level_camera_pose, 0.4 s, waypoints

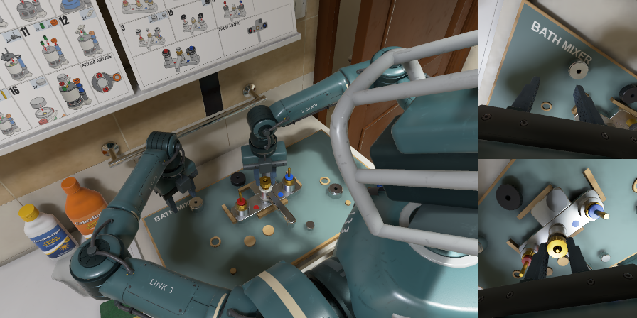R 6 712 600, 0 100 0, 100 0 6, 30. L -220 721 553, 1 100 0, 67 0 74, 56. Base. Camera 1661, -7 72 69, 100 9 0
R502678400500600500600500506030 L445680388501600500567500574056 B500500500

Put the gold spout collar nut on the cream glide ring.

R502680400500600500598500480000
